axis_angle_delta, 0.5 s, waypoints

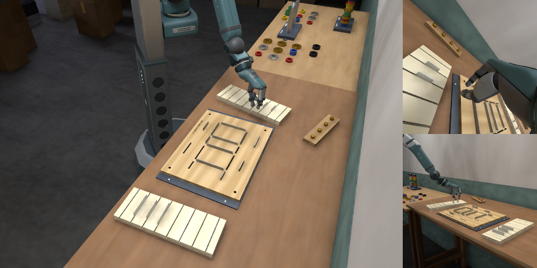R 171 -636 80, -7 -23 -97, 29 -93 20, 3, tips 15 34 124, 16 61 126, 7 44 74. Base. Camera -360 -1447 769, 26 70 -66, 94 -35 0

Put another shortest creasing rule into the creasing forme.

position: 7.2 4.1 -0.9; rotation: -0.08 0.59 0.80 31.0; gripper: 0.3; thumb: 0.0 0.0 0.0; index: 0.0 0.0 0.0; middle: 0.0 0.0 0.0
base: 0.0 0.0 0.0
